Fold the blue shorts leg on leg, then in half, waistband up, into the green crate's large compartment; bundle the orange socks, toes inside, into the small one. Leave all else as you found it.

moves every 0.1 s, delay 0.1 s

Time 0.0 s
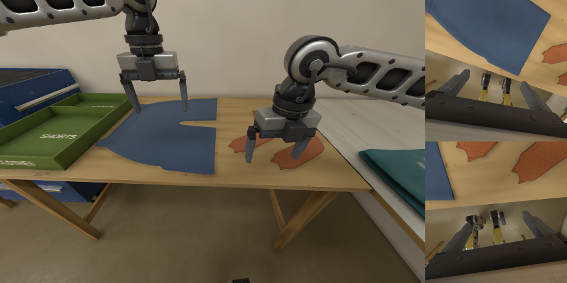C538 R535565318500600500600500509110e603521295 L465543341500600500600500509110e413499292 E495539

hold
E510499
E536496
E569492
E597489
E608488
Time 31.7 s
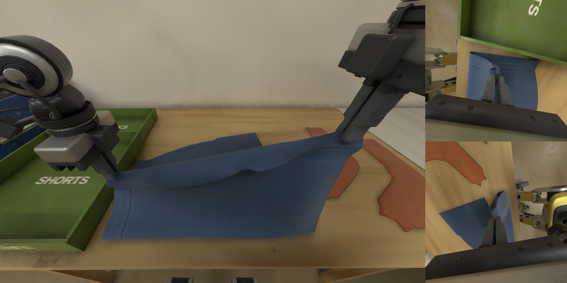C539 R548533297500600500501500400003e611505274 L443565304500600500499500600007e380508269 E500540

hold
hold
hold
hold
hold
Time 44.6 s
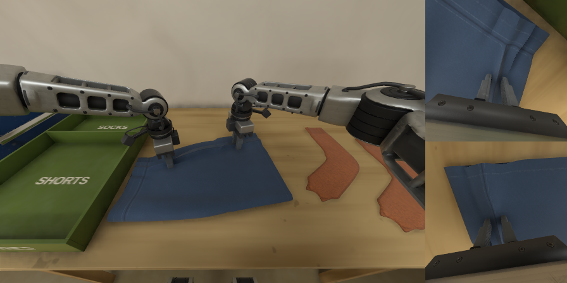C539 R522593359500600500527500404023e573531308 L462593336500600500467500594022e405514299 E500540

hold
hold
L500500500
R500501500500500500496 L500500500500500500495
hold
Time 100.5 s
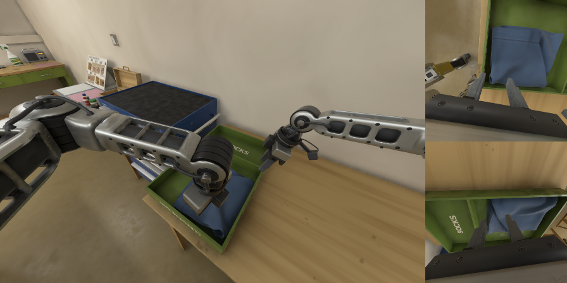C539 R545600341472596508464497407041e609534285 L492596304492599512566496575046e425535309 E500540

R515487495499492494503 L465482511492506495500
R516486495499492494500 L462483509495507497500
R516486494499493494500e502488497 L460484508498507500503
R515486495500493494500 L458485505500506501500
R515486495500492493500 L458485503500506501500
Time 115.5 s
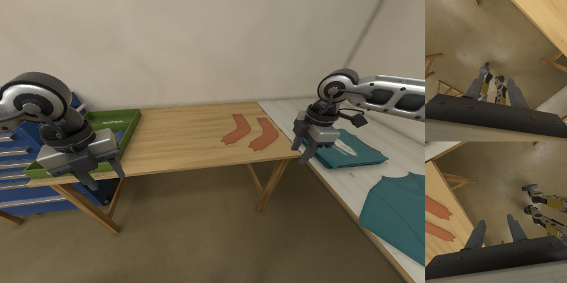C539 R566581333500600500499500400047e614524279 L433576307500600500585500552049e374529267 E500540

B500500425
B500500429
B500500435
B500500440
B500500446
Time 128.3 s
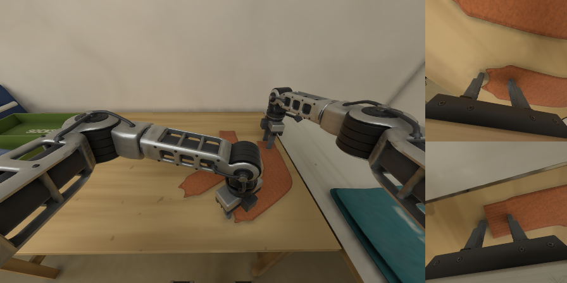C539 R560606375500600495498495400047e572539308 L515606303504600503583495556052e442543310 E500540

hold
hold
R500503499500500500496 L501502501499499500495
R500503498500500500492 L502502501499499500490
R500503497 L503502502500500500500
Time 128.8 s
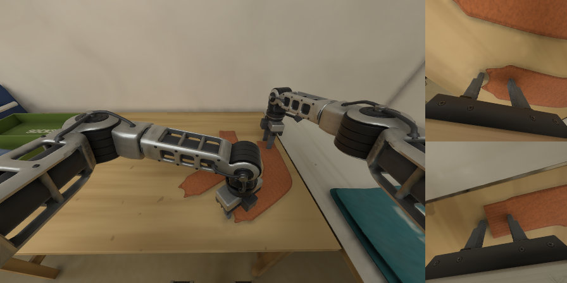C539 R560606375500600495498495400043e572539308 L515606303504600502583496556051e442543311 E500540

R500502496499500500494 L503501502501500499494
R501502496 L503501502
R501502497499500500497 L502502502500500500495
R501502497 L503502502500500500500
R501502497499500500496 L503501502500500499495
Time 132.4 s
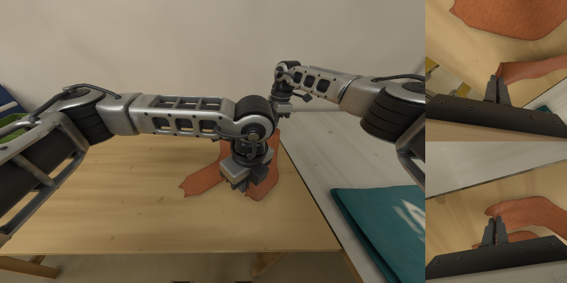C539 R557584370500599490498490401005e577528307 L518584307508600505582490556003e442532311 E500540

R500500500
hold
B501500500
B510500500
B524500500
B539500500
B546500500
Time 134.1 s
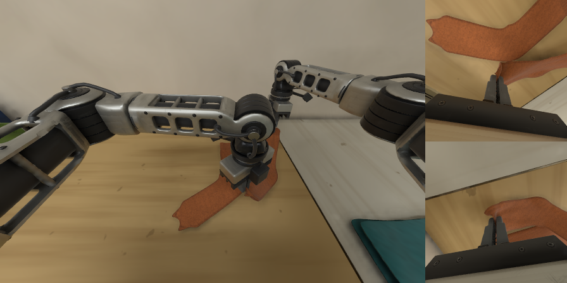C539 R557584370500599490498490401005e577528307 L518584307508600505582490556003e442532311 E500540

R487500496 L489500495
R482500495500499500500 L485500493500499500500
R481500495 L484500493
R480500494 L482500493500499500500
R478500494501499500500 L481500492
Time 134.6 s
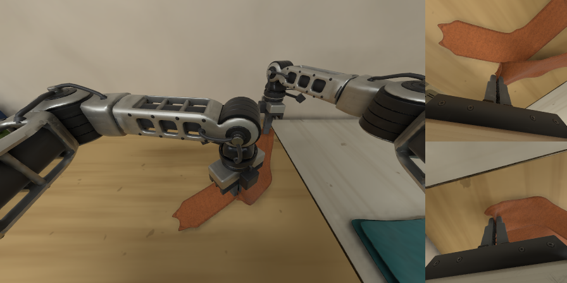C539 R550584368500599490499490401005e577528307 L512584304508600506582490556003e437532311 E500540

R477500494 L480500492500499500500
R477500494 L479501492
R476500495500499500500 L479501493499499500500
R476501495 L480501494499498500500
R477501496500499500500 L480500495
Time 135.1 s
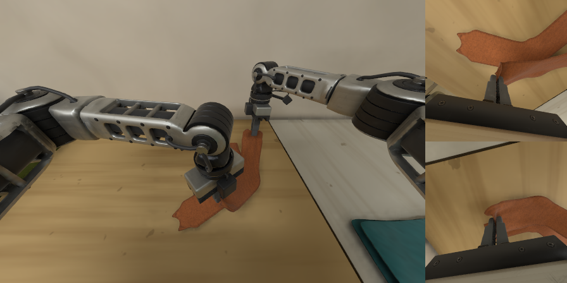C539 R538584365500600491500491400005e574527308 L502584300508599506581490558003e426532309 E500540

R480501496501499501500 L481501495500499501500
R481501497 L482501496500499501500
R483501497500499500500 L484501497500499500500
R484502498500499500500 L485502498500499500500
R486504499 L487504499500499500500
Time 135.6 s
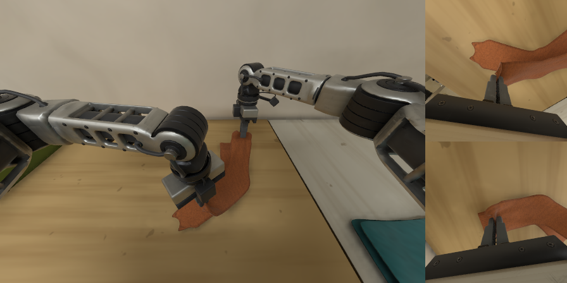C539 R527584364500600491502491400005e568528309 L492584298508600506580490560003e416533307 E500540

R488509502 L488509502
R489513504 L489514504
R491517506 L490517505
R493518506 L492518506
R494517505 L494517505
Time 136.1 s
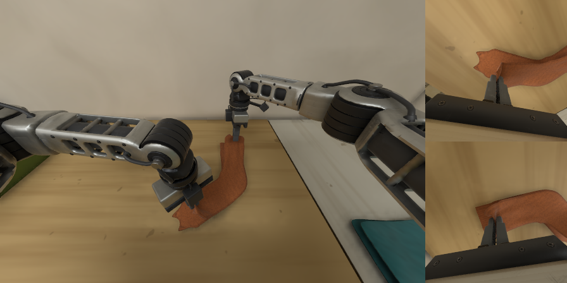C539 R521591365500600491503491400005e562531310 L485591299508600506579490560003e410536304 E500540

R495515503 L495515503
R496513502501499500500 L496513502
R496511502 L497511502
R497510501 L497510502
R498509501 L498509501
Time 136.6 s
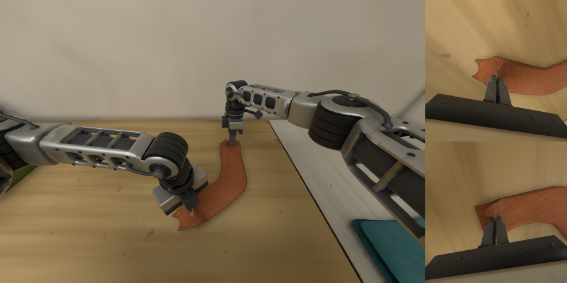C539 R518598366500600492504492400005e557535310 L483598301508600506579490560003e407540302 E500540

R499508501 L499508500
R499507501 L499507500
hold
hold
R500500500 L500500500
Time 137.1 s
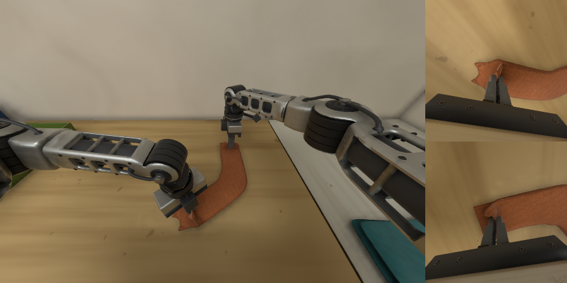C539 R518601367500600492504492400005e555537310 L482602301508600506579490560003e406542301 E500540

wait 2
R500502501 L499502499
R500504501 L499504499
R500505501 L499504499
R500504501500500500512 L499503499500500500513
R500502503501500500500 L498502498500500501500
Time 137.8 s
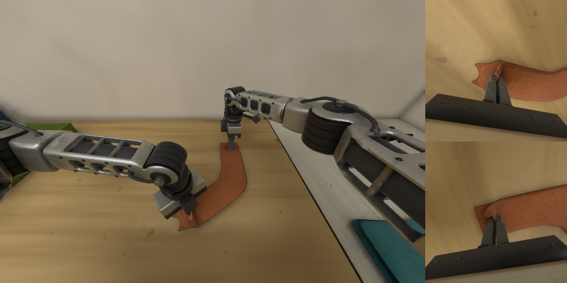C539 R518603367500600492504492400005e555538310 L482603301508600506579490560003e406543301 E500540

R500500505503500500516 L496501497499500501517
R500499506 L495500497
R500500507501500500512 L494500496500500500512
R499500507 L494501495
R499501507500500500510 L495501496500500500510
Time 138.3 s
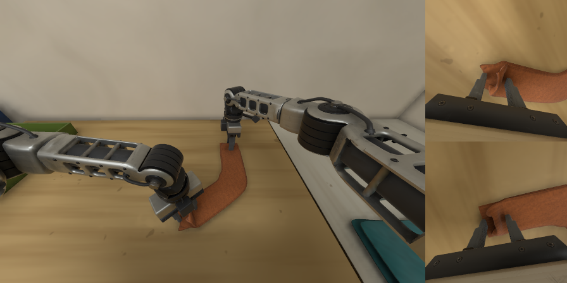C539 R518603370500600495504495400040e553538310 L480603299507600505579491560040e404543300 E500540

R500500506 L495500497
R500501505 L495500496500500500505
R500500503 L496501497
L498501498
R500500501 L499500499
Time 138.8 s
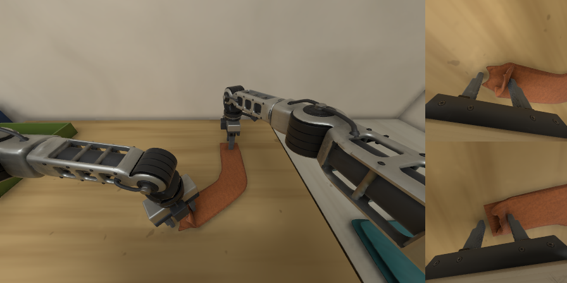C539 R518603373500600495504495400050e546539310 L477604297507600505579491560055e402543298 E500540

hold
hold
hold
R501491500501500500500
R501482500502500500500
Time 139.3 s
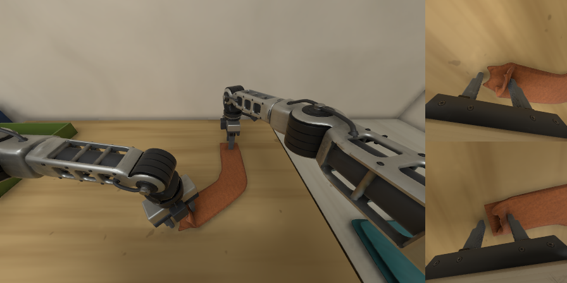C539 R517603373500600495504495400050e545539310 L477604297507600505579491560055e401543298 E500540

R502475501503500500500
R502474501503500500500
R504475500502499500500
R506478498501498500500
R509479495500496500500
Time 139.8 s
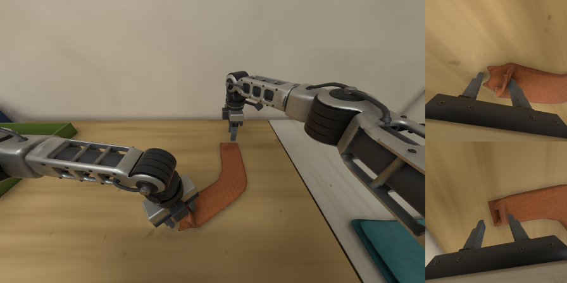C539 R519592373500600500504500400050e554532311 L477604297507600505579491560055e401543298 E500540

R513480492500495500503
R517481488500494500500
R521481485500494500500
R525483480500494500500
R528484477499494500500
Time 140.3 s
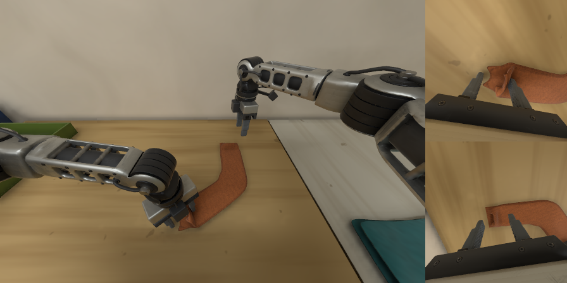C539 R526581368500600500514500401053e568526309 L477604297507600505579491560055e401543298 E500540

R531486474499495500500
R532488472500495500503
R534491470499495500500
R534493471499495500500
R532495472499495500500e535495475
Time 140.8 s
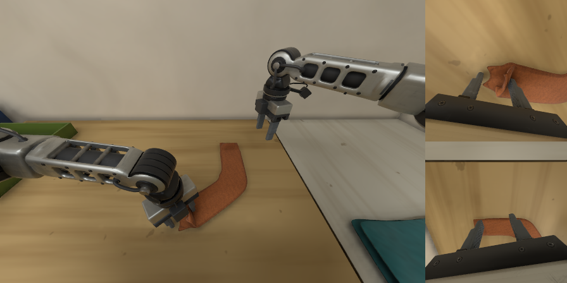C539 R545573352500600500524500403056e591522300 L477604297507600505579491560055e401543298 E500540

R530497473499496500500
R527498476499497500500
R523500481499497500500
R513500489
hold
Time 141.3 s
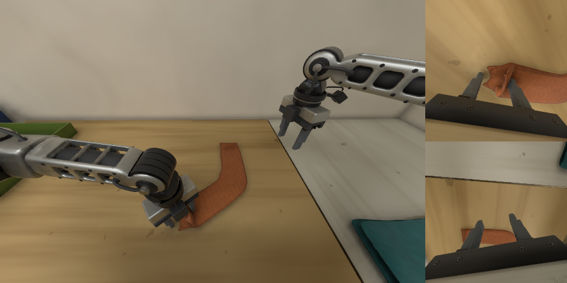C539 R558572340500600500530500405056e607521287 L477603297507600505579491560055e401543298 E500540

hold
hold
L500502500
L500504500
L500505500
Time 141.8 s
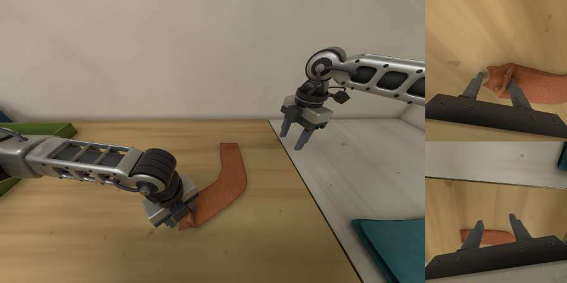C539 R559572339500600500531500405056e607521286 L477604297507600505579491560055e401543298 E500540

L500504500
hold
hold
L500501500500500500494
L501501501
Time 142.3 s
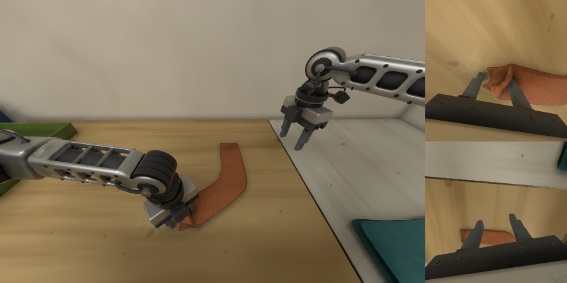C539 R559572339500600500531500405056e607521286 L477605297507600505579491560055e401544298 E500540

L502501502500500500494
L503501502501500499500
L503501502501500499494
L503501502
L503501502501500499495
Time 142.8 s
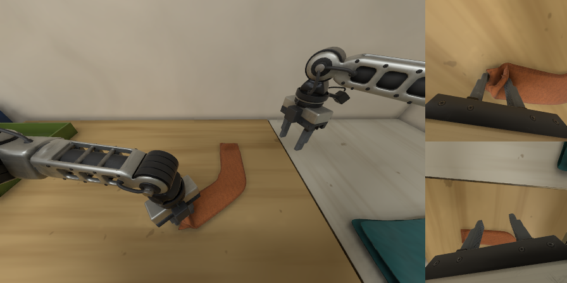C539 R559572339500600500531500405056e607521286 L478605298507600506579491560038e402544298 E500540

L503501502501500498500
L503501502501500498495
L504501502501499498500
L503500502502500498494
L503501502502500498500
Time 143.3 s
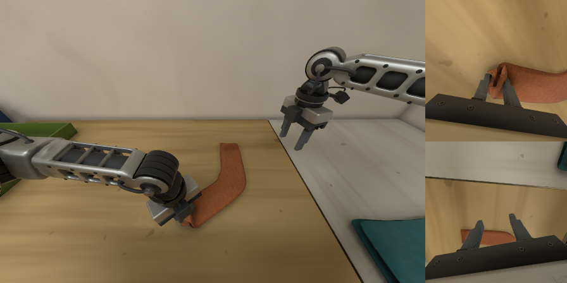C539 R559572339500600500531500405056e607521286 L479605299510599507579488560028e402544298 E500540

L502500502501500498495
L503500502
L503500502501500499496
L502500502
L502500502500500500493
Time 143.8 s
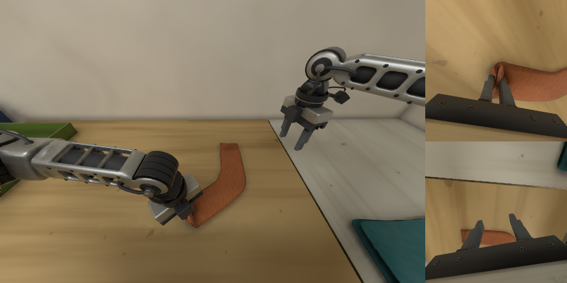C539 R559572339500600500531500405056e607521286 L481605300513599510579484560013e402545298 E500540

L503500502500500500493
L503500502
hold
hold
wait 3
L501495501498500502500
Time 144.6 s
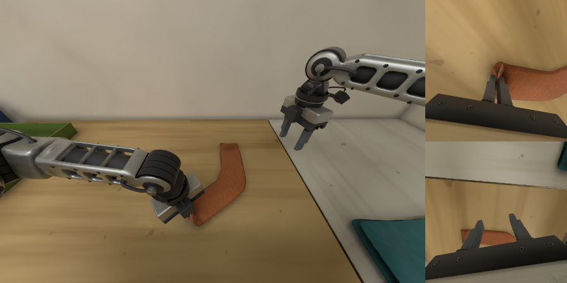C539 R559572339500600500531500405056e607521286 L482605301513599510579484560006e403545299 E500540

L502489502497500503500e509488507
L504486503497500504500e512486509
L504486503496500505500e513489509
L505488504495500506500
L506489504495500507500
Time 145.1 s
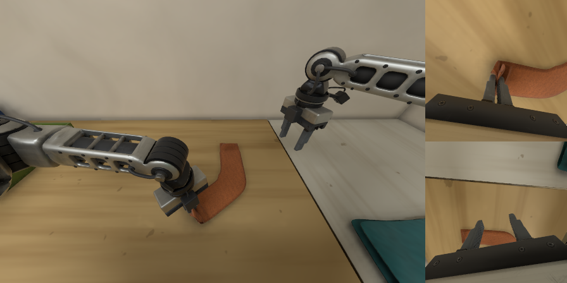C539 R559572339500600500531500405056e607521286 L483600302508599506579490560006e407540302 E500540

L507490505494500508500
L507491506494500508500
L508492507493500509500
L510492507493500509500
L511494508493500510500
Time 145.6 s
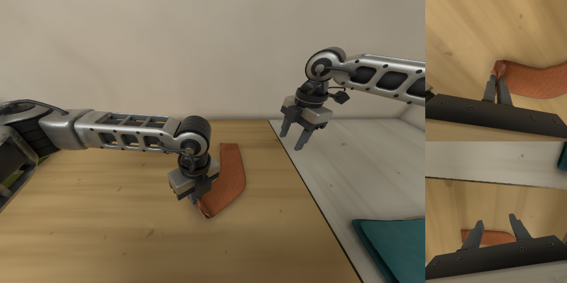C539 R559572339500600500531500405056e607521286 L486595304494600495579507560006e419536307 E500540

L510496508493500510500
L510498508492500510500
L510500508492500510500e533493505
L511502508493500510500e534489504
L511502508493500510500e534491502
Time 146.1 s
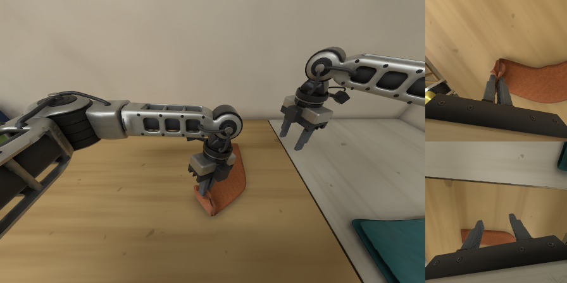C539 R559572339500600500531500405056e607521286 L493592309474594480575533557006e435533311 E500540

L510503508493500510500e535492500
Re500498500 L509505507493500509500e535493498
L508505506493500508500e534496497
L507505506494500508500e532499495
R500499500 L506506506494500508500e531504494
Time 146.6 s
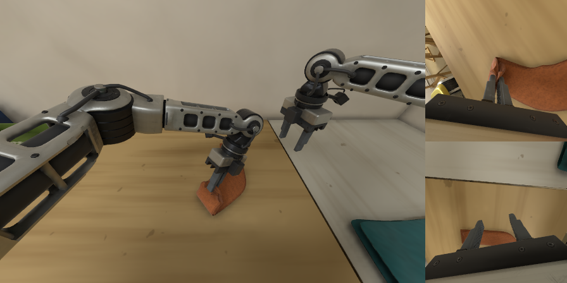C539 R559573339500600499531499405056e607521286 L498595313458585467567553551006e454531310 E500540

L506508505495500508500e531508493
L505507504495500507500
L505508503496501506500
L504507503496500505500
L503506502497500504500
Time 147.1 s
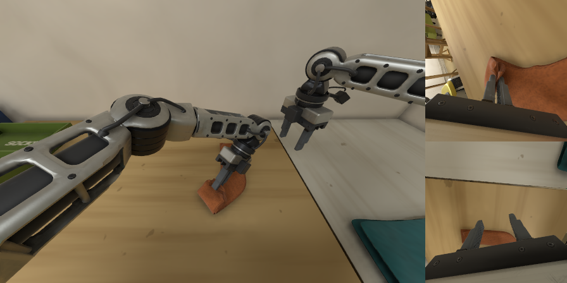C539 R559572339500600500531500405056e607521286 L501598315447575460559567545006e469535306 E500540

hold
hold
L500501500500500500500
hold
L500500500
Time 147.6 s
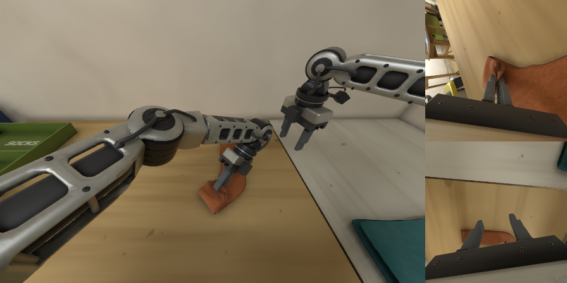C539 R559572339500600500531500405056e607521286 L502600316444571457557570544006e473538304 E500540

hold
hold
L500500500500500499508
L500500500501500498510
L503501502504500495500
L506501505507500491500
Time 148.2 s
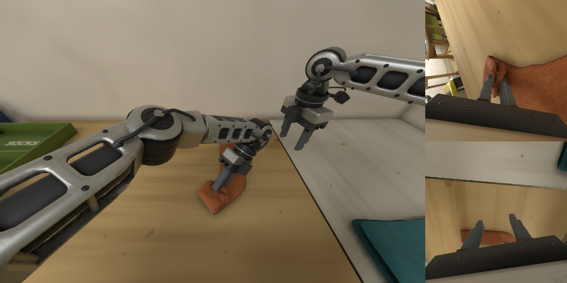C539 R559572339500600500531500405056e607521286 L502600316445572458557569544016e472537305 E500540

L508502507509500489500
L509503508510500488500
L511503508510500487500
L512502509510500487500
L512502509510500487500
